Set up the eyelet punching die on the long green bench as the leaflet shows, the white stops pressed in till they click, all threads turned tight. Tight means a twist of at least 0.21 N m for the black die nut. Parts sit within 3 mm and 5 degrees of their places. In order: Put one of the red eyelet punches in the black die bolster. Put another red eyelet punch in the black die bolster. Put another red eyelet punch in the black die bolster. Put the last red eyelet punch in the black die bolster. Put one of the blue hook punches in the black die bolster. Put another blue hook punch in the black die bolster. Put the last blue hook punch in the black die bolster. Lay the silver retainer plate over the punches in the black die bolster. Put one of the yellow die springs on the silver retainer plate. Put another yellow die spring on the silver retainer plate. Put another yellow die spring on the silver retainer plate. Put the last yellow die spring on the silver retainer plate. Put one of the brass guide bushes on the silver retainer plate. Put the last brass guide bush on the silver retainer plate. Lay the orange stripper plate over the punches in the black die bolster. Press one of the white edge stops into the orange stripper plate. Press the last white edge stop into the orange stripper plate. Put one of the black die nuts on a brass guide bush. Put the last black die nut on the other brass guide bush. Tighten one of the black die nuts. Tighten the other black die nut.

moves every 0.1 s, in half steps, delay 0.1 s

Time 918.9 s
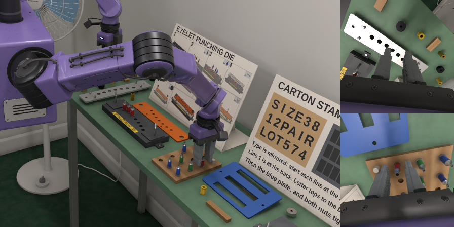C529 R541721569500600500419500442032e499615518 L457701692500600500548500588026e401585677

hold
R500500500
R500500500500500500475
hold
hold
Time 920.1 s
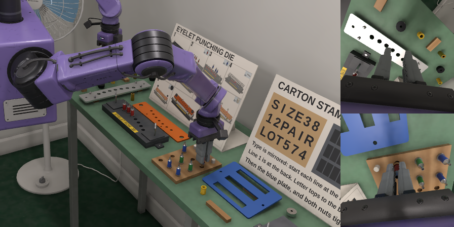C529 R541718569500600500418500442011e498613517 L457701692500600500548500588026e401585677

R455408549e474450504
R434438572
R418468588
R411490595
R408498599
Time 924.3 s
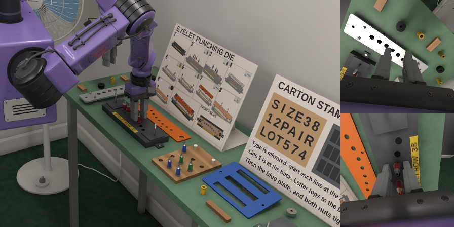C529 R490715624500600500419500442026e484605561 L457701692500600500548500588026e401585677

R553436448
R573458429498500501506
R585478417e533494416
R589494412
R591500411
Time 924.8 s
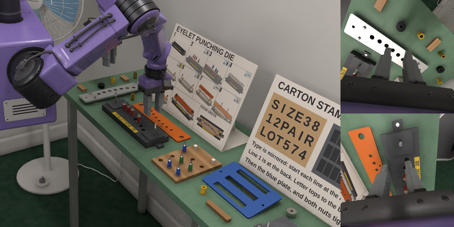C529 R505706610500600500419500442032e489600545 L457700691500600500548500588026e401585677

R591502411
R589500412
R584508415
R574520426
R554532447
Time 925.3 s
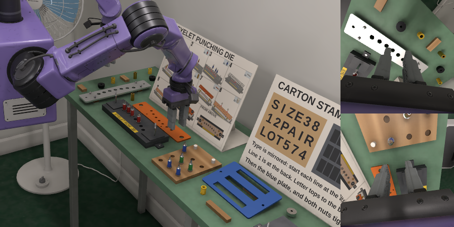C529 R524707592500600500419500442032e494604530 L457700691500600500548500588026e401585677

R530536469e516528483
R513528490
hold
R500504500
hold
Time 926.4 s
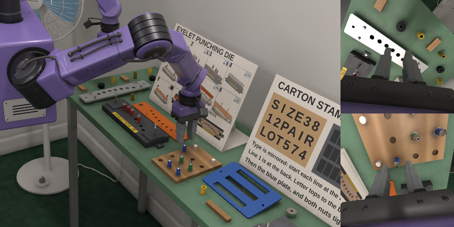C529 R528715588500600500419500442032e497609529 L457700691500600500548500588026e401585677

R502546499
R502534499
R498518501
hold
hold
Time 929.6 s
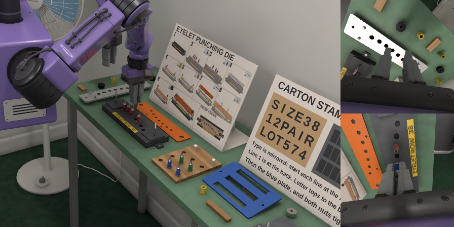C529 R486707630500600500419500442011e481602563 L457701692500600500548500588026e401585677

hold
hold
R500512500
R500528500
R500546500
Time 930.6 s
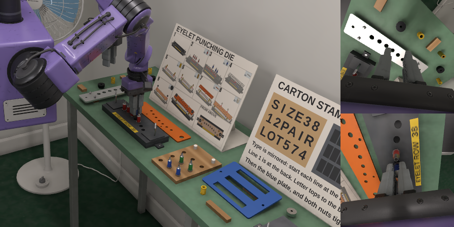C529 R486717631500600500419500442011e482607567 L457701692500600500548500588026e401585677

hold
hold
hold
R499500498
hold
R499500498500500500515
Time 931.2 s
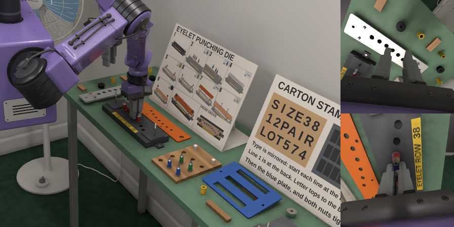C529 R486720630500600500419501442011e482609568 L457700692500600500548500588026e401585677

R500500500
hold
hold
R500498500
R500486500
R501470497
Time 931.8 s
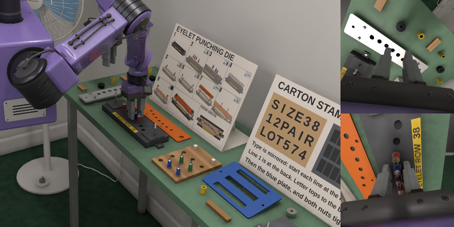C529 R486720631500600500419500442026e482609568 L457701692500600500548500588026e401585677

R504440491
R510420478e503454451
R525428445
R540454409498500501506
R553480385
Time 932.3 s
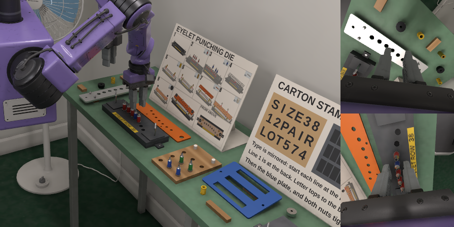C529 R489708625501600501419501442026e482602561 L457701692500600500548500588026e401585677

R557494375
R558500373
R556500374e521488393
R556500374
R556502374
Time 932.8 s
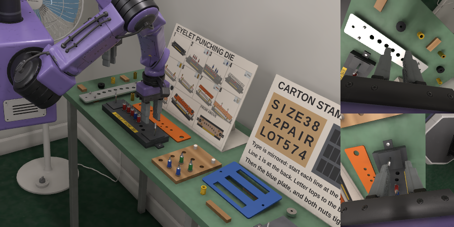C529 R502706596500600500419500442032e487595534 L457700692500600500548500588026e401585677

R558502373
R556504374
R552512383
R546524399e501522422
R531534432
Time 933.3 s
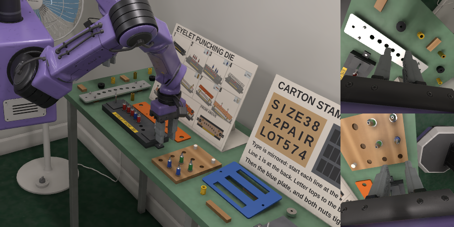C529 R514707570500600500419500442032e487597513 L457700691500600500548500588026e401585677

R517538463
R506528487
hold
R500502500
hold
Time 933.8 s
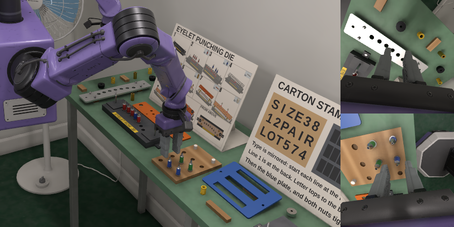C529 R516713566500600500419500442032e489600511 L457701692500600500548500588026e401585677

hold
R500508500
R500520500
R502538499
R502548499
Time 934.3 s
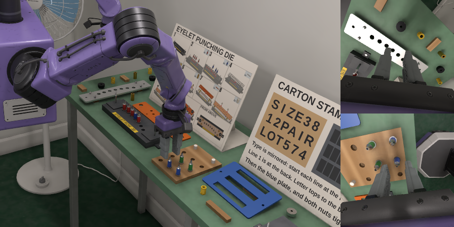C529 R516715566500600500419500442032e490601512 L457700692500600500548500588026e401585677

R501546497
R499534498
R500518500
hold
hold
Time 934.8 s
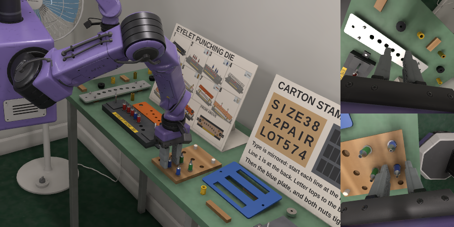C529 R516722565500600500419500442032e493604515 L457700691500600500548500588026e401585677

hold
R500500500500498500475
hold
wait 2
R500494500
R500482500
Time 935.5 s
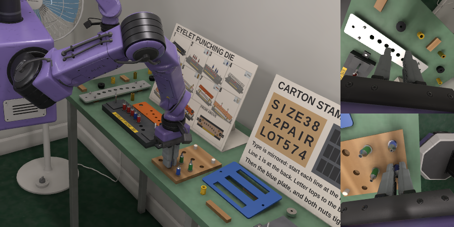C529 R516722566500600500419500441011e493604516 L457700691500600500548500588026e401585677

R500460500
R498432501
R492412514e468464471
R483402537
R472418565
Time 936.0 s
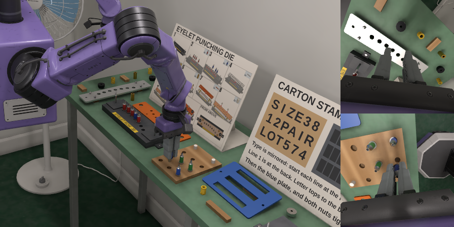C529 R515710567501600500419500441011e487598511 L457700691500600500548500588026e401585677

R461446590
R453476607
R449494616
R448500617
R448500617e500504594
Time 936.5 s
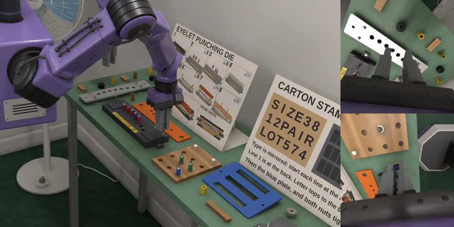C529 R508701584500600499419500441011e486593524 L457701692500600500548500588026e401585677

R445500616503500501500e496510592
R448500617e491514592
R449506612e488516590
R456514600e489522585
R466524575
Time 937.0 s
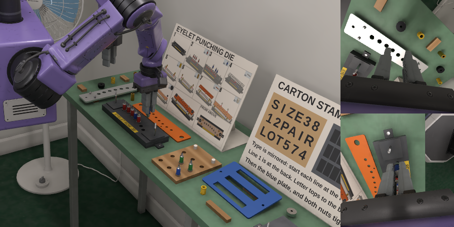C529 R495702612500600499419500441011e484596548 L457701692500600500548500588026e401585677

R481530545
R493528519
hold
hold
R501500497
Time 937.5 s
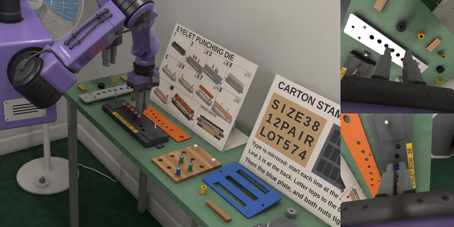C529 R492707620500600500419500441011e483599555 L457700691500600500548500588026e401585677

hold
hold
R502512499
R502528499
R502546499
R500556500
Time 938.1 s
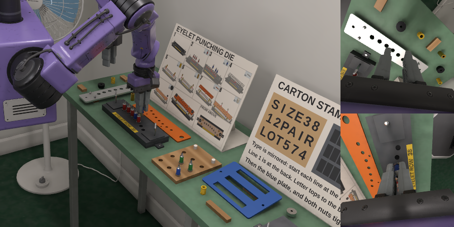C529 R492709619500600500419500441011e484601556 L457700691500600500548500588026e401585677

R500552500
R500542500
R500528500
R499522498
R500514500
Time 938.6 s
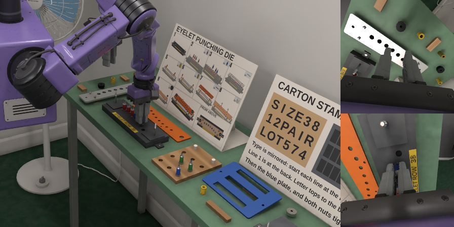C529 R492719619500600500419500441011e485605560 L457700692500600500548500588026e401585677

hold
R500502500
hold
hold
R500502500500500500515 L506504494500490500540
L510508489500478500540
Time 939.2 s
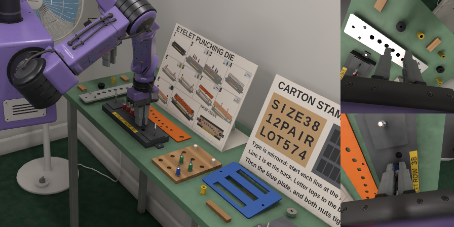C529 R492720619500600500419500441011e485606561 L457700692500600500548500588026e401585677

L516512483500466500540
R500496500 L519514481500460500516
R499486498 L519516481500458500500
R501470497 L517518482500456500500
R506444487 L516518483500456500500
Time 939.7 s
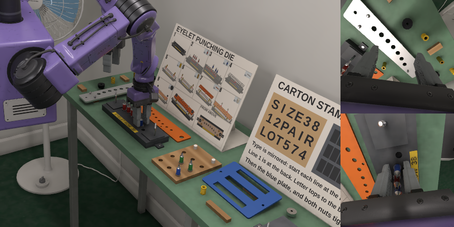C529 R492719619500600500419500441026e485605560 L460703688500600500523500597072e409585672

R514426470 L514520484500456500500
R530430439e506456419 L512520485502456499500
R543450410500500500506e514466404 L510522486502458499500
R554474389 L510524489502456499500
R558490382 L511526491500458500500
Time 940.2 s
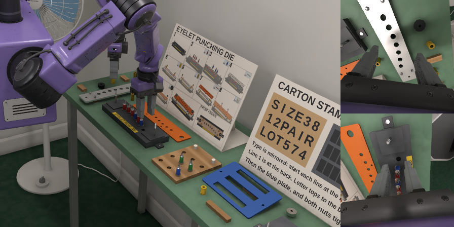C529 R497707608501600500419501441032e486596543 L463708685500600500490500600072e416587667

R557498380 L507526493499456498500
R557500380 L506528494499456498500
R556500378 L502528496499456498500
R558502377e501510396 L502530496500458500500
R558502377e497516396 L502528499500462500500
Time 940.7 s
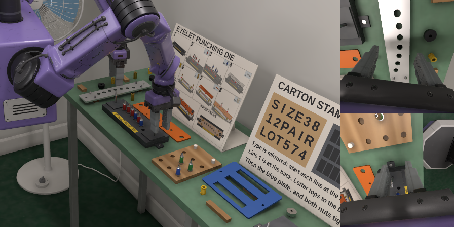C529 R509706585500600501419501441032e487595526 L465713684500600500461500592072e421589665

R560504380e494520400 L502526499500466500500
R554514389e493522417 L500516500500478500500
R545526406e499526437
R529534437
R517534466
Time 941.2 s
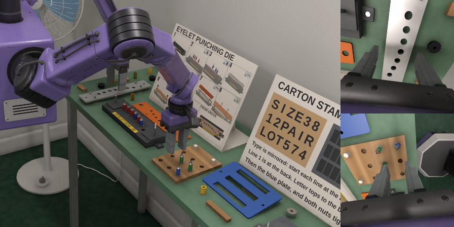C529 R521709559500600501419501441032e487601503 L465718683500600500442500581072e425592663

R505524490
R502512499
hold
hold
hold
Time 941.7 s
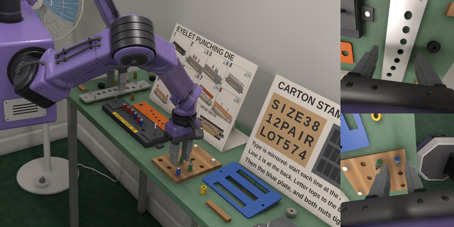C529 R523713557500600500419500441032e488602504 L465718684500600500442500581072e425592663

R500508500
R500520500
R499538498
R501548497
R501546497
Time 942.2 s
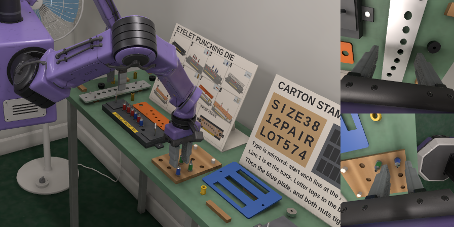C529 R522717556500600500419500441032e490604506 L465718684500600500442500581072e425592663

R500534500
R500518500
R498506501500500500500 L500500500
hold
hold
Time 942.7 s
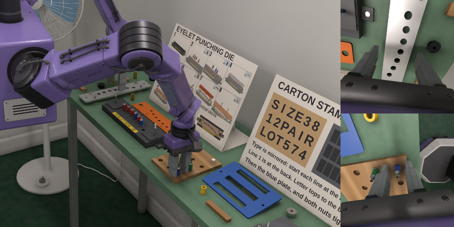C529 R523722556500600500419500441032e492606508 L465718683500600500442500581072e425592663

R500500500
R500500500500500500475
hold
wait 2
R500494500
R500480500
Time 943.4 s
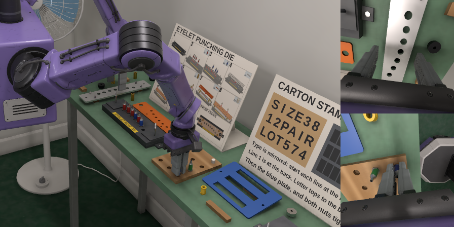C529 R523722556500600500419500441011e492606508 L465718683500600500442500581072e425592663

R500456500
R498426501e470470474
R490406518e465462477
R478402544e466458498
R464422574e480458531
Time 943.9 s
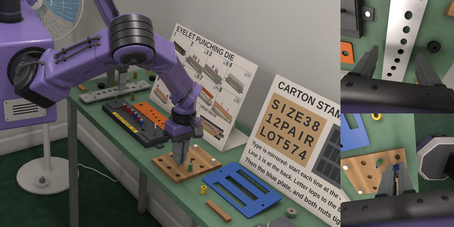C529 R521707559501600500419501441011e486599504 L465718683500600500442500581072e426592663

R452454598e493466565
R443480613e504476587
R440496620e508484596
R440498620
R440500620
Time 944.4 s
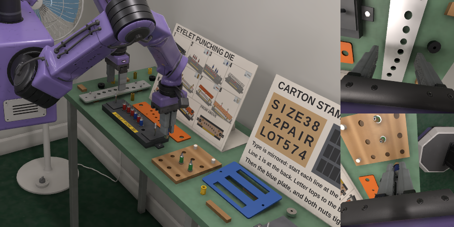C529 R510701582500600499419500441011e486593522 L465718684500600500442500581072e425592663

R440500620
R439502622
R442506616
R447514608
R459522582
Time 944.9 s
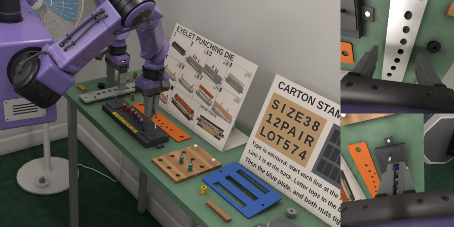C529 R498702605500600499419500441011e484593540 L465718684500600500442500581072e426592663

R477530550e503524547
R492528521
hold
hold
hold
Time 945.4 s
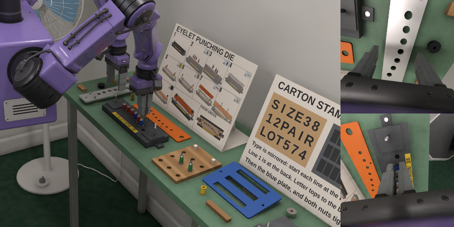C529 R494707614500600500419500441011e484597551 L465718683500600500442500581072e425592663

hold
R500512500
R500528500
R499546498
R499556498
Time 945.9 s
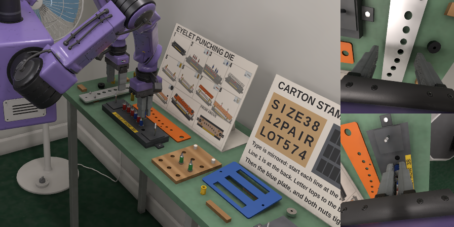C529 R494710614500600500419500441011e484598551 L465718683500600500442500581072e425592663

R499552498
R500540500
R501528502
R500524500
hold
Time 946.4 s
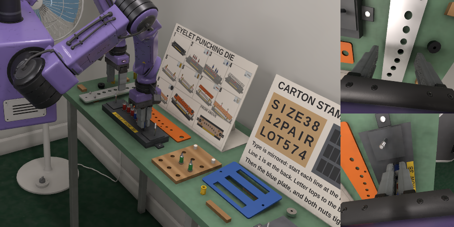C529 R494719614500600500419500441011e486603556 L465718684500600500442500581072e425592663

hold
hold
R500502500500500500515 L501506502
L500514504
L501528506
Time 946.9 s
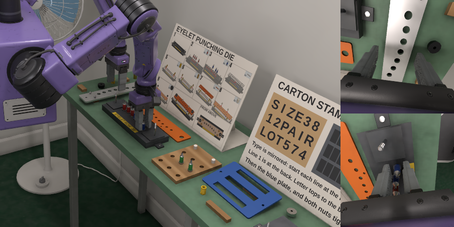C529 R494721614500600500419500441026e486604557 L465719684500600500442500581072e426593664

R500498500 L500536504
R500488500 L501534502
R501472497 L500526500
R507446489 L500514500
R516426473 L499506498502500499477
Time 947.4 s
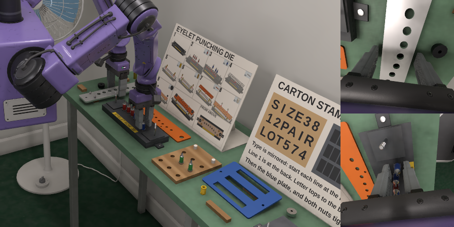C529 R494717613500600500419500441026e486602555 L465725684500600500442500581072e429597666

R535428446
R551448419500500500506e510472407
R563472400e518488400
R569490391 L502498499
R570498389498500501500 L502488499
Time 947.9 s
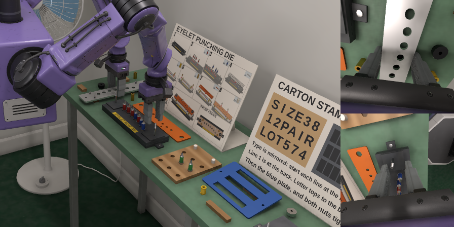C529 R503706599500600501419501441032e487596540 L465726684500600500442500582058e429597665

R570500389 L500472500
R568500390 L500442500
R570500389 L497420499
R570500389 L492410495500502500500
R570500389e497522412 L484420489500506500500
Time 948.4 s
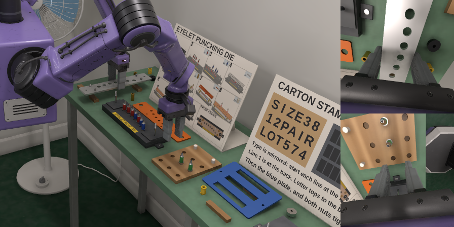C529 R519706575500600500419500441032e489597519 L465716684500600500442500581058e425592663

R570500389e495526416 L474442481500518500500
R571502390e494530422 L465466474500530500500
R569508391e496532432 L461484468498540501500
R566520398e497536443 L461494463498544501500
R553546415 L472496459500544500500
